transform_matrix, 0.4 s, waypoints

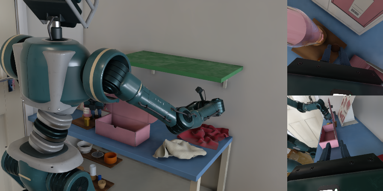R 546 -237 189, 2 94 -33, 100 -2 1, 28. L 533 242 46, 32 12 -94, 34 -94 -1, 26. Base. Camera -759 -839 726, 81 49 -31, 53 -85 5
right matrix: -0.004 1.000 0.019 0.546 0.328 -0.017 0.945 -0.237 0.945 0.010 -0.327 0.189; gripper: 0.028
left matrix: 0.884 0.338 0.323 0.533 0.316 -0.941 0.122 0.242 0.345 -0.006 -0.939 0.046; gripper: 0.026
base: 0.000 0.000 0.000

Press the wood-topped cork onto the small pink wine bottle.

right matrix: -0.004 1.000 0.019 0.546 0.327 -0.017 0.945 -0.237 0.945 0.010 -0.327 0.189
left matrix: 0.882 0.346 0.319 0.521 0.324 -0.938 0.122 0.264 0.342 -0.005 -0.940 0.189; gripper: 0.000
